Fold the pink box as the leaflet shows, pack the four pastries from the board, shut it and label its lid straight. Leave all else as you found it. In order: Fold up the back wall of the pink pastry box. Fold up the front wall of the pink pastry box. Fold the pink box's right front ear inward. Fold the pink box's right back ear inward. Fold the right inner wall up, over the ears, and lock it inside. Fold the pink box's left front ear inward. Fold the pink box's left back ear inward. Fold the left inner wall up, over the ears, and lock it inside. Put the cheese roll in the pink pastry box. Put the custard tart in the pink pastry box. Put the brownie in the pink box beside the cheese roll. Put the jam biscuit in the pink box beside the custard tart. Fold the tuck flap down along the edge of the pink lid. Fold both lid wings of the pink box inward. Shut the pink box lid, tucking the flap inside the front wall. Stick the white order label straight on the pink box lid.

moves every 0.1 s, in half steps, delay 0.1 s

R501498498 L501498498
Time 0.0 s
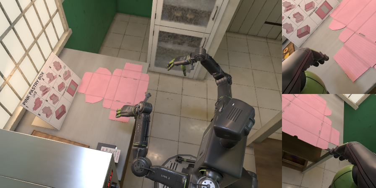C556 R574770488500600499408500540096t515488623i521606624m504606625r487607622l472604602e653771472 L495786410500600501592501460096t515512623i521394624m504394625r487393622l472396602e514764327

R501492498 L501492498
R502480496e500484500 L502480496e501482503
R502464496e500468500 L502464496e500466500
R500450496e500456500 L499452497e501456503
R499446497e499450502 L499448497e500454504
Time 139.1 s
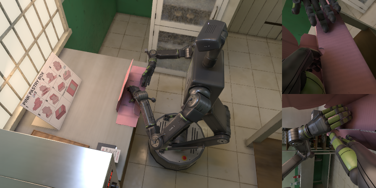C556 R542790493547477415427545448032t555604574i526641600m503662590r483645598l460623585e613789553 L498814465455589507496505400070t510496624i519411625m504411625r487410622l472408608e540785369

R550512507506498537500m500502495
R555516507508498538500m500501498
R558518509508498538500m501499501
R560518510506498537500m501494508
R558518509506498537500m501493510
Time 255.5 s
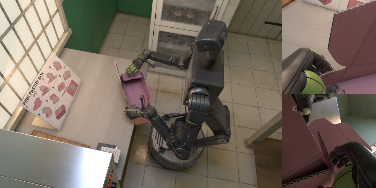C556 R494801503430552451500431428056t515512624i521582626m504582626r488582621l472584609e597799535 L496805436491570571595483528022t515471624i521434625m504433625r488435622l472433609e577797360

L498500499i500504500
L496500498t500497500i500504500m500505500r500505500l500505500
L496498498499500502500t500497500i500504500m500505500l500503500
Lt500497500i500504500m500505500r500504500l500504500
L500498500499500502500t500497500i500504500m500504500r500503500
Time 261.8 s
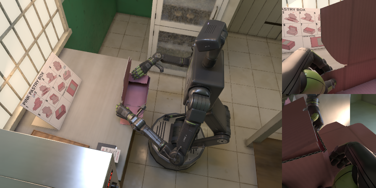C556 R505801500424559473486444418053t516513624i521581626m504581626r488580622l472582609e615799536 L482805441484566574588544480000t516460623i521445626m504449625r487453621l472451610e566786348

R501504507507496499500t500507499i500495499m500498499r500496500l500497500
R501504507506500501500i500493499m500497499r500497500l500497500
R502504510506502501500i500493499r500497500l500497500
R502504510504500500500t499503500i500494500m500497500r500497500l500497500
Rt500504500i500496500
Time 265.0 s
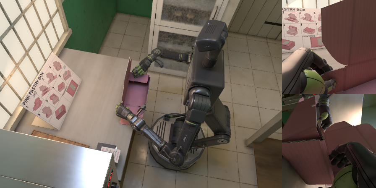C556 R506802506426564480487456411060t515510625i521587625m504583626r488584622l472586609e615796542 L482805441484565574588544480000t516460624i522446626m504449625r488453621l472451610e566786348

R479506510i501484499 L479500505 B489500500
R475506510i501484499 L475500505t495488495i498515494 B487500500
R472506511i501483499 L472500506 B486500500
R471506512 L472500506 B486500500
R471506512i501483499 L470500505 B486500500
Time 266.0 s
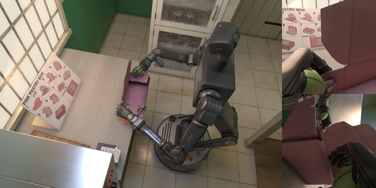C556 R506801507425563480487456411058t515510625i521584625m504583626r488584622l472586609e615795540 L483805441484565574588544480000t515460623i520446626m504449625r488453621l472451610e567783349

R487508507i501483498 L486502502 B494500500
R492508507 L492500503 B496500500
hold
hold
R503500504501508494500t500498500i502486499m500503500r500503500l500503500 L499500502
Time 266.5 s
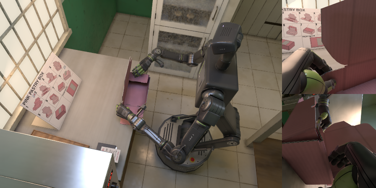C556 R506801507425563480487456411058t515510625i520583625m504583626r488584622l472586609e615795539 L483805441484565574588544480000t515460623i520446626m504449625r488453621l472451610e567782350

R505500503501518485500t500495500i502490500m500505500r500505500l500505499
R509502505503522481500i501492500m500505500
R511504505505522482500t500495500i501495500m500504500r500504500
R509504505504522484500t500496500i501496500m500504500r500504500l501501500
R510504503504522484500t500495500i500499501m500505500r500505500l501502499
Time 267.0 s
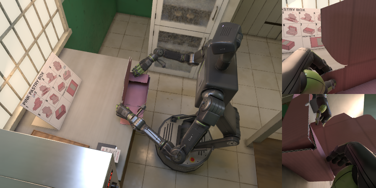C556 R508801507432573492467459415067t515505625i522585626m504589626r488589622l472590608e618795540 L483805441484565574588544480000t515461624i520446626m504449625r488453621l472451610e567782350

R512504504505522482500i500499501l500504499
R511502501503522481500t500495500i500502501m500505500r500505500l500505498
R509500500502522483500i500501501
R509500500504522484500t500495500i500504500m500505500r500505500l499506497
R510500498505522482500i500503500
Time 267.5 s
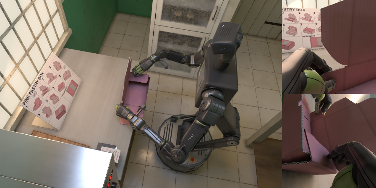C556 R511801508443582506445467423082t515498625i522593627m504596626r488596622l473596606e617797536 L482805441484566574588544480000t515461624i520446626m504449625r488453621l472451610e567782350

R510498498503522481500t500495500i500505500m500505500r500505500l499504498
R510496498502522483500i500505500
R511496496502524483500t500496499i500506499m500505500r500505500l499506497
R509494496502524483500i500504499r500503500
R509494496502522483500t500496499i501506498m500505500r500504500l500506497e470506471
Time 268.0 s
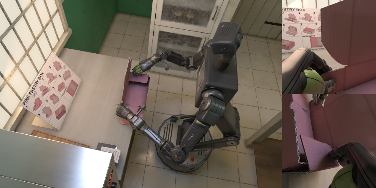C556 R515800508459590517426479436096t515491624i521603625m504603626r488603622l472600605e612799530 L482805441484566574588544480000t515461624i520446626m504449625r488453621l472451610e567782350

R509492496502520483500r500503500e470504471
R508492493504520484500
R504494496503512490500
hold
Ri500499500
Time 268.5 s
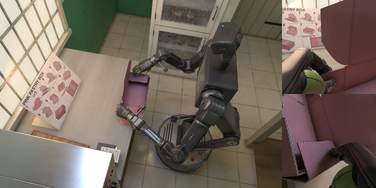C556 R517799507474593524415489449096t515488623i522608623m504607626r487607622l472605602e607799526 L482805441484565574588544480000t515461624i520446626m504449625r488453621l472451610e567782350

R502500501500500500500i499499500
Ri499498501
Rt501497499i500502499m500501499
Rt499489495i500511494m500508495r500505497l500502499
Rt499482490i500516490m500512492r500511493l499508495
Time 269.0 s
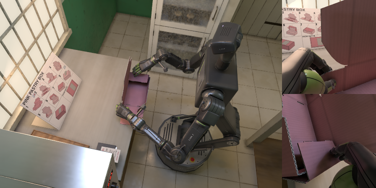C556 R517799507474594524415489449096t515486623i521609623m504608625r487607622l472605602e607799526 L482805441484565574588544480000t515461624i520446626m504449625r488453621l472451610e567782349

Rt501481486i500518486m500519486r500519487l499512491
Rt499487489m500513490l498517484
Rt501493493i500507493m500511491r500508493
Rt500497496r500506494
Rr500505496l499504496
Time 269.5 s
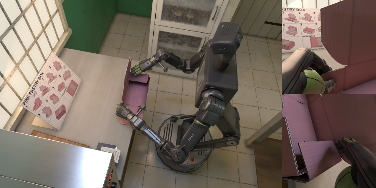C556 R517799507474594524415489448096t515465608i521629608m504629610r487626608l470623587e607799526 L482805441484565574588544480000t515461624i520446626m504449625r488453621l472451610e567782349

R503498499500502500500t500500499m500499500r500502499l500501499
R507500495500512500500t500504503i500498501m500498501
R513502488498522499500t500503504i500496504m500496504r500496503l501497503
R514502485499528497500t500504504i500497502m500499501
R512500486499528497500t500512507i500493504m500497501r500496504l501497504e495504479
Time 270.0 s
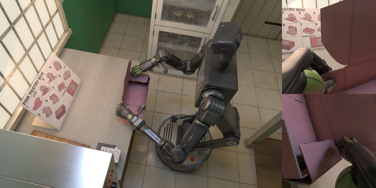C556 R518800505478594526409490459096t515467609i521627609m504628611r487628607l470622587e607801520 L482805441484565574588544480000t515461624i520446626m504449625r488453621l472451610e567782349

R510500485499528497500t500503503i500497503m500496503e490500497
R509502487499528497500t500503502i500497502m500498502r500496503l501497504e487496503
R508502488499528497500t500494497i500500502m500498503r500497502e486496502
R506502488499528497500t500499500i500497503m500496504r500496503l501496504e484494501 Lt496489496
R506502488499528497500t500501501i500497503l500498502e479494501
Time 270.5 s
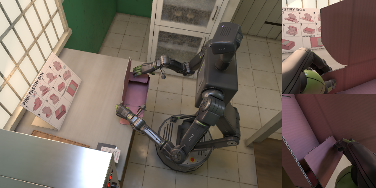C556 R521800501488595530401492485096t515470612i521623613m504624614r487623611l472618592e604800520 L482805441484565574588544480000t515461624i520446626m504449625r488453621l472451610e567782349

R504500488498526499500t500503502i500496502m500496503e478494500
R504500493t500503502e487496500
R503500499501504498500t500501501i500497502e496498500
Rt500508504i500493504m500496502
Rt500516507i500489505m500493502
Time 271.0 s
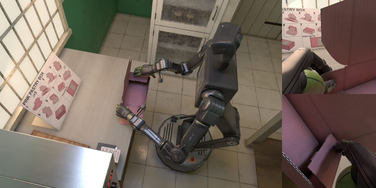C556 R522800499493595531400493500096t515474615i521620615m504620617r488620613l472616593e601799520 L482805441484565574588544480000t515461624i520446626m504449625r488453621l472451610e567782350

Rt500500501i500497502m500497502r500497502l500498502
R501502498500502500500t500496498i500499500m501500500
R499504497502504501500t500501500i500496502m501499501r500496503l500496503
R497504496503506504500t500517505i500489504m501495501e497500501
R497502496503506504500t501522506i500487505m500493502r500496503l500497503
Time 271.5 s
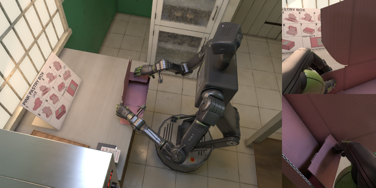C556 R521800499492594532400491502096t515481619i520616617m504617618r488617616l472613596e601799520 L482805441484565574588544480000t515461624i520446626m504449625r488453621l472451610e567782350

R497502496504506504500t501529505i500483506m500490503r500497502e496498503
R497502496504508504500r500496502l500497503
R497500496504508506500t502521501i500487503m500494501
R497500496503506504500t502515500i500489502
R496502498504504502500t501513501i501486505m500491504r500490503l500492505
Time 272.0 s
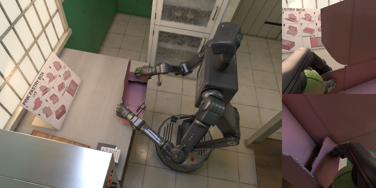C556 R520800498488593536402485508076t515512625i520601623m504605621r488612619l472608600e600799519 L482805441484565574588544480000t515461624i520446626m504449625r488454621l472451610e567782350

R495502497505502498500t500506502i501490505m500488505r500489503l500492505
R495502497506502496500t501507499i501483502m500484503r500479502l501484508
R496506500507500495500t501504499i501486500m500489500r500486501
R496508500506500492500t501499499i501493500m500498499r500493500l500494502
R497510501505500489500t501490500i501501500m500507500r500504500l500504498
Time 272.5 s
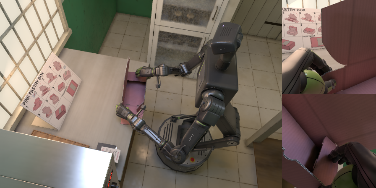C556 R519800497489590541402484509064t514512626i519593626m504588625r488591622l473591608e597799517 L482805441484565574588544480000t515461624i520446626m504449625r488454621l472451610e567782350

R498512504504500488500t501481499i502506501m500514501r500511499l499511495 Lm499500500
R498514504502500487500t501481498i502510499m500512500r500511499l500508497
R497514505i503510499r500508500l500505498
R499510506501500494500t500496499i503506498r500503500l500502499 Lt497489496m501504498
Ri504506498
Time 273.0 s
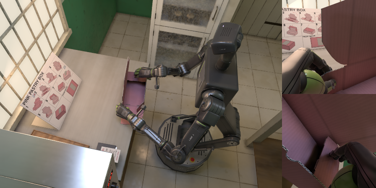C556 R518800496493590544401488508096t515491624i519602625m504602625r488603622l472601604e595798516 L483805441484565574588544480000t515461624i520446626m503449625r488454620l472451610e567782350

Rm501502500
R500508504499498493500t500499500i503503499m501504501r500502500l500502499
R502508510502486492500m501505501
R503506517505474491500t500497499i501502499m501507501r500503500l500503498
R504506522506470492500m501506500r500502500
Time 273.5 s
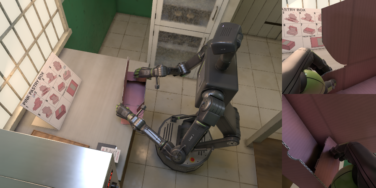C556 R518800497491589545401490501096t515490624i523608623m503605625r488605622l472603603e597798520 L482805441484565574588544480000t515461624i520446626m504450625r488454620l472451610e567782350

R504504522506468492500t500496499i499502500m501507499r500503499l500503498
R503504521507468490500
R501504521506468492500t500501500i499497501m501501500r500500501l499502499
R498504521505468498500i499495501m501498500r500499501
R497506519503470504500t500504502i500494502m500496501r500497501l499500500
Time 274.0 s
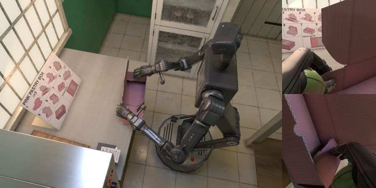C556 R518800502480586547405494471096t515486622i521610622m504612625r488608622l472604602e601795532 L482805441484565574588544480000t515461624i520446626m504450625r488454620l472451610e567782350

R497506519502470505500t500502501i500494502m500494501r500498500
R495506518504470506500t500502501i500494503m500494501r500497500l500498501
R495508518503470508500t500508502i500493502m500494500
R494508517503472508500t501518504i500488504m500494501r500496500l500497502
R490506515501474507500t501530504i500481505m500491501
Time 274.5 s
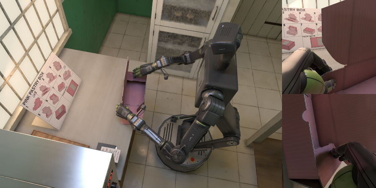C556 R516801505461583540418488445096t515493625i520606624m504603625r488604622l472602603e609790545 L482805441484565574588544480000t515461624i520446626m504450625r488454620l472451610e567782350

R489506512499476506500t501528502i500480505m500492501r500496500l500497502
R489508512497478505500t501528498i500477503m500491499 Lm500502499r499500500
R488510514497478505500t502524496i500478502m500493499r500495500l501497502
R487510513499478506500t502519496i500476501m500491499r500495500l501497502
R487512512500478504500t503520492i501466497m500477497r500491500l501492503
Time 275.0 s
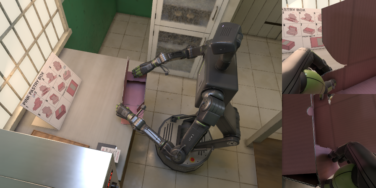C556 R512801506446580527434479428046t515531626i520594627m505590625r488597622l472598606e613784554 L483805441484565574588544480000t515461624i520446626m504450625r487454621l472451610e567782350

R486512511500478504500t501507496i501475498m500483498r500494500l500495502
R486512511500478504500t500491499i501484498m500495500r500491500l500493502
R486514511500480504500t499473500i501503498m500514501r500500499l500500501
R486514511500480504500t499479500i501497499m500509502r500493500l500494501
R485512508500478504500t500482499i501503499m500510500r500501500l500501500
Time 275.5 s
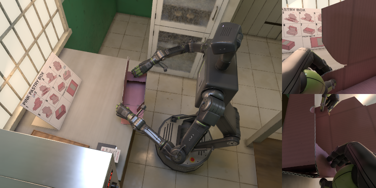C556 R508801507436576511453473416053t515517625i520587625m504583625r488589621l473590608e613775562 L483805441484565574588544480000t515461624i520446626m504450625r487454621l472451610e567782350

R487508504499478506500t500495500i502497500m500501500r500498500l500499501
R487506504499478506500t500499500
R486504502499478506500t500502500i501498500m499500500r500495500l500494500
R486504502499478506500t500509500i500495501m500499500r500495500l500494500
R487502503498478508500
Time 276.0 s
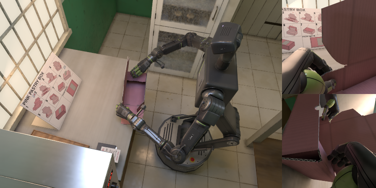C556 R504802506430571495474468409063t515509624i521588625m504586625r488584622l473585610e608766567 L482805441484565574588544480000t515461624i520446626m504450625r487454621l472451610e567782350

R487500500498476508500
R488500501498478508500t500505500i500494500m500497500r500497500l500498500
R493500501499486506500m500496500l500497500
Rt500504500i501494500m500496500r500497500l500497500
Rt500495500i501496500r500501500l500501500 Li500514494m500501499r501501500
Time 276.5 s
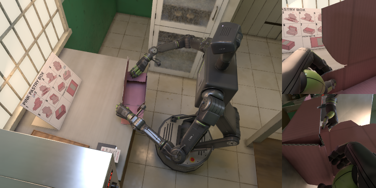C556 R502802506428567482492465407050t515518625i520584625m504582625r488579622l473581609e606771564 L482805441484565574588544480000t515461624i520446626m504450625r487454621l472451610e567782350

Ri501496500
R500500500t500499500i500499500r500498500l500499500
R501502498497500501500t500509499i500497500m500498500 Li499513495
R500502496493500501500t500510499i500496500
R501504494486500502500l500499500
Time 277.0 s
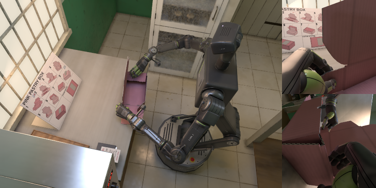C556 R502803506428566480492464407047t515520624i520583625m504580625r488578622l473580609e606772563 L482805441484566574588544480000t516461624i522446626m504449625r488454621l472451610e567782349

R504506493485500503500t500505500i500496500m500498500r500498500l500498500e509522487
R504506493498502504500t500504500i501496500m500497500l500497500
R503504490515502501500r500497500l500497500
R501504489522500500500t501504499
R501508489525500499500i501497500
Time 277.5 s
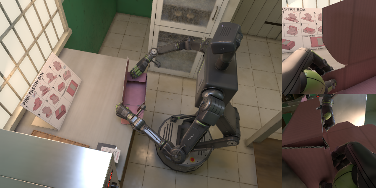C556 R502803504426565481491463407040t515523624i520580625m504577625r488575622l473577609e606771563 L482805441484566574588544480000t516461624i523446626m504450625r488454621l472451610e567782349

R501510489525500499500
R503512490528500498500
R503514490530500497500
R502516492530500499500
R501508498521500502500t501505500i501494500m500499500r500499500l500499500
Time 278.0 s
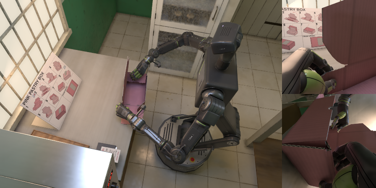C556 R502805503427568497491486401039t515525624i520581625m504576625r488574622l473576609e601764566 L482805441484566574588544480000t516461624i523446626m504450625r488454621l472451610e567782350

R503510499514500503500t501506499m500498499 L504498502i497514494m500501500r500502499
R503518499513500505500i501494500e495500497
R502524501515500505500t501506499
R501522503513500502500
R502518505i503493500
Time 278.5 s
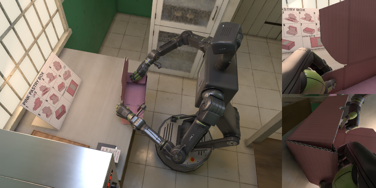C556 R502806502423563505491497400038t515524624i518581625m504575624r488573622l473575609e600763566 L483805441484565574588544480000t515461624i520446626m504450625r487455621l472451610e567782350

R501516507t501507499
R502514510
R502512514
R503510517t500504499
R503508517i503490499
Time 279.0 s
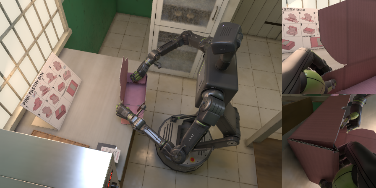C556 R502805503423564505492498400037t515527624i518584625m504575624r488573622l473575609e601762567 L483805441484565574588544480000t516461624i520446626m504450625r487455621l472451610e567782350

R503508513t500501499
R502508510i503489500m500499500
R502506510t500499500
Ri502489500
Rt500501500i502491500
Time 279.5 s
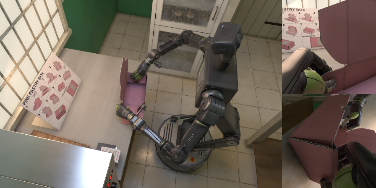C556 R502805504423564505492498400038t515528623i519585625m504576625r488573622l473575609e601762567 L483805441484565574588544480000t516461624i520446626m504450625r487455621l472451610e567782350

R503508508
R503510508
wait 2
R502508505
R501508503
R502506501
R503506499
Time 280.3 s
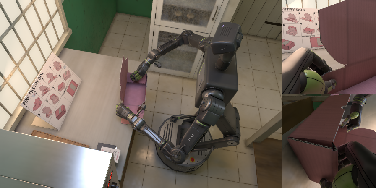C556 R502805503423564506491498400037t515528623i519585625m504575625r488573622l473575609e601762567 L483805441484565574588544480000t516461624i520446626m504450625r487455621l472451610e567782350

hold
R502506501t500503500
Ri502493500
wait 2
L500500500499500493500
L498498499498500486500
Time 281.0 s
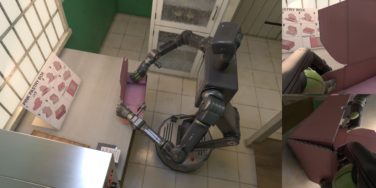C556 R502805503423564506491499400038t515527624i519583625m504575625r488573622l473575609e600763566 L482805441486566574589542480000t516461624i520446626m504449625r487455621l472451610e567782350

L496498500498500481500
L496498500498500481500
L494498499498500481500
L496500500499500484500
L496500498498500490500
